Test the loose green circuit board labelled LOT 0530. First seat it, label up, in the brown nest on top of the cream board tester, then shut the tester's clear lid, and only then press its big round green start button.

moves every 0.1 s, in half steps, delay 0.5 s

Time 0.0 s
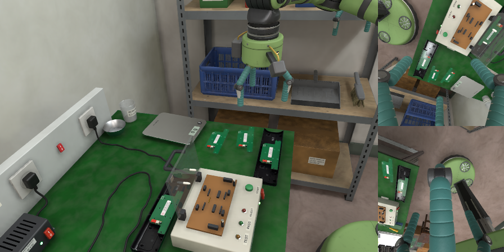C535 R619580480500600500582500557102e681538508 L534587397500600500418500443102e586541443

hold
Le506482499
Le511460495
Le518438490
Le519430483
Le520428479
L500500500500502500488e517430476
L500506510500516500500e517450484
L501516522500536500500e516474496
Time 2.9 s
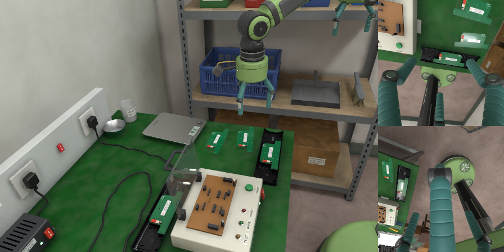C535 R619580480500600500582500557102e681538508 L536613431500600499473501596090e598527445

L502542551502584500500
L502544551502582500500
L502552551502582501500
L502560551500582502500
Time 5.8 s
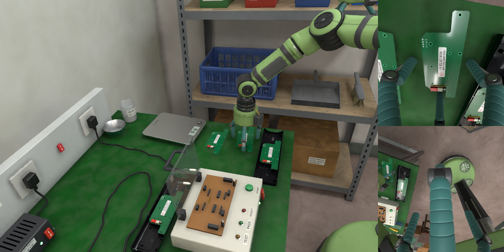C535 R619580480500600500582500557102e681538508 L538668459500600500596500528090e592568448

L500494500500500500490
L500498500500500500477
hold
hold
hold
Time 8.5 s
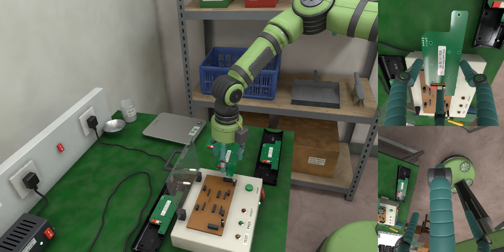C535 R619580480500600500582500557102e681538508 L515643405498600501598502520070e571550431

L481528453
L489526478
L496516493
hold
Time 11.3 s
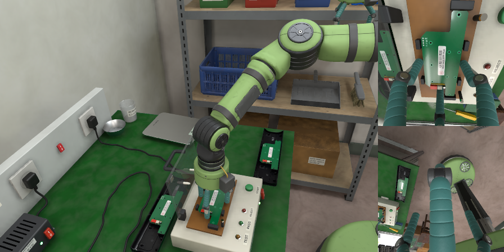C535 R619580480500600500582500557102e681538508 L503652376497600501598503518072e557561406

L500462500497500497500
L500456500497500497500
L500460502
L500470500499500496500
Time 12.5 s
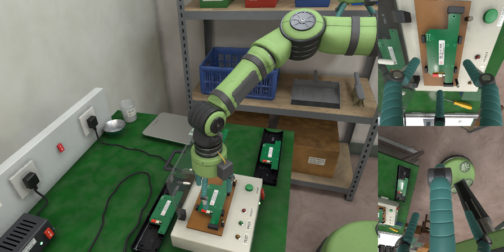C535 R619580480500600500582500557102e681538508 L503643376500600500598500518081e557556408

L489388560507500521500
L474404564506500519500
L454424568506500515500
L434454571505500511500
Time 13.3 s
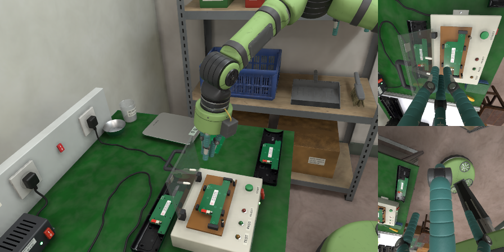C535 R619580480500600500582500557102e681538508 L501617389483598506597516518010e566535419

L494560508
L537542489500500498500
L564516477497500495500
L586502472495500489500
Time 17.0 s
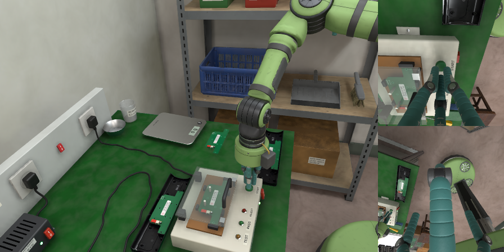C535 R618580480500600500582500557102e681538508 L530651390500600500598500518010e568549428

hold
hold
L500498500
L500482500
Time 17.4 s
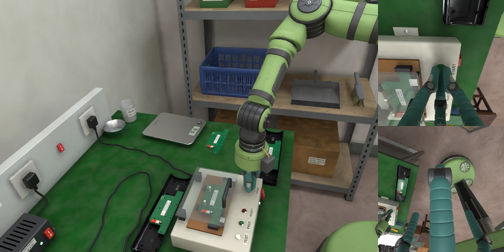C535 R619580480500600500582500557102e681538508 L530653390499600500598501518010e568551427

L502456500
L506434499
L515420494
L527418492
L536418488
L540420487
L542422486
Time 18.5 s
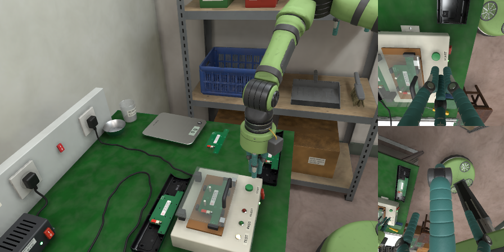C535 R619580480500600500582500557102e681538508 L534636388499600500598501518010e573538430

hold
hold
hold
L500500500
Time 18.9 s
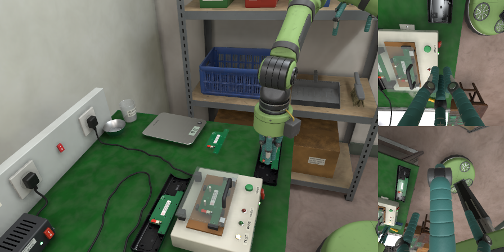C535 R619580480500600500582500557102e681538508 L541623386499600500598501518010e579528431

L500500500500500500540
L500500500500500500540
L500500500500500500540
L500500500500500500540
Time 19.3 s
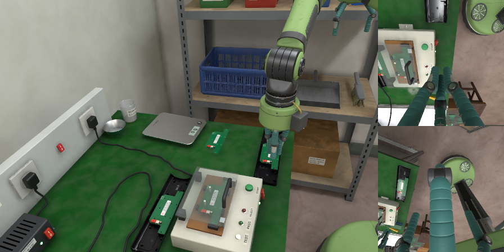C535 R619580480500600500582500557102e681538508 L543619385500600500598500518010e581525431

L500500500500500500540
L500500500500500500540
L500500500500500500528
hold
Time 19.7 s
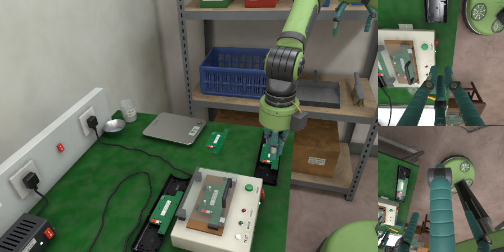C535 R619580480500600500582500557102e681538508 L543619385500600500598500518022e581526431

hold
hold
hold
hold
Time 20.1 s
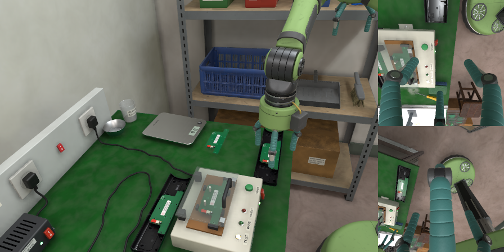C535 R619580480500600500582500557102e681538508 L543619385500600500598500518095e581526431

hold
hold
hold
hold
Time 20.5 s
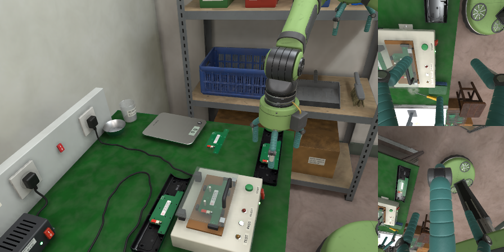C535 R619580480500600500582500557102e681538508 L543619385500600500598500518102e581526431

hold
hold
hold
hold
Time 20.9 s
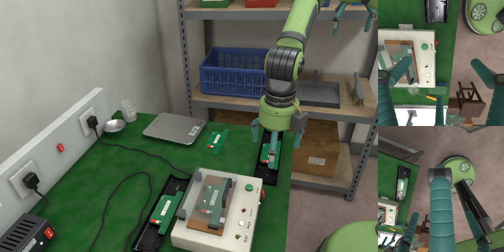C535 R619580480500600500582500557102e681538508 L543619385500600500598500518102e581526431

done
